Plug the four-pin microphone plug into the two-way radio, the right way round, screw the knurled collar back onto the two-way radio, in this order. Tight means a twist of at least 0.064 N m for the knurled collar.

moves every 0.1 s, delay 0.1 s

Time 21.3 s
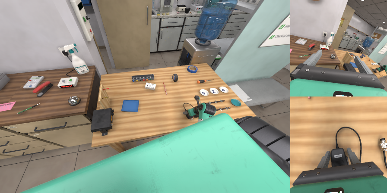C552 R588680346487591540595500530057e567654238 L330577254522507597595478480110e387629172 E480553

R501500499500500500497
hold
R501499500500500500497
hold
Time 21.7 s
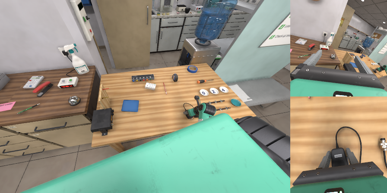C552 R588680346487591540595500530051e567654238 L330577254522507597595478480110e387629172 E480553

R502500500500500500497
hold
R501500499500500501497
hold
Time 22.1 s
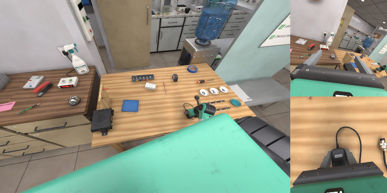C552 R588680346488591540595500530045e568654238 L330577254522507597595478480110e387629172 E480553

R501500500
R501500500501500500497
hold
R501500499500500500500
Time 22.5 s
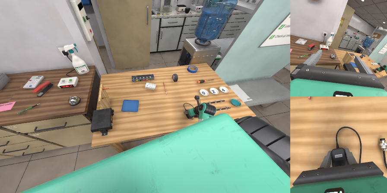C552 R588680346487590541595500530045e567654238 L330577254522507597595478480110e387629172 E480553

hold
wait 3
R502500500
hold
hold
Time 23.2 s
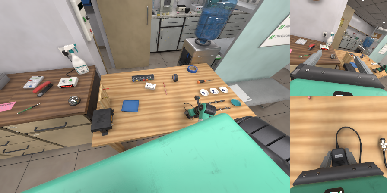C552 R588680346487591540595500530045e567654238 L330577254522507597595478480110e387629172 E480553

hold
R498500498500497500500
R495500497500494500500
R491500496500490500500
R488500496500488500500e512497495
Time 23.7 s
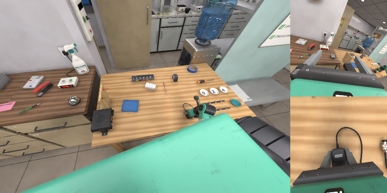C552 R587680346485591540593500536045e568653237 L330577254522507597595478480110e387629172 E480553

R485500495500486501500
R484500494500484501500
R485500494500485500500
R486500495500487500500
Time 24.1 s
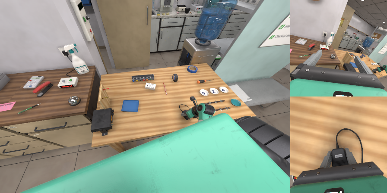C552 R580680344477591535584500555045e573652235 L330578254522507597595478480110e387629172 E480553

R489499496500489500500
R493499497500492501500
R497500498500496501500
hold
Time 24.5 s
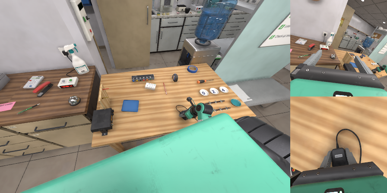C552 R576680342472591532575500566045e576652235 L330578254522507597595478480110e387629172 E480553

hold
R501500500500500500500
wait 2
R501499499500500500519
hold
R501500500
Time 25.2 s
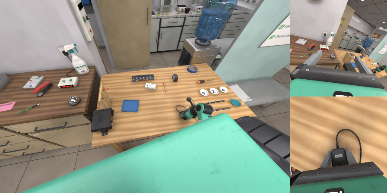C552 R575680342472591532575500566046e576652235 L330578254522507597595478480110e387629172 E480553

hold
hold
hold
R501492499
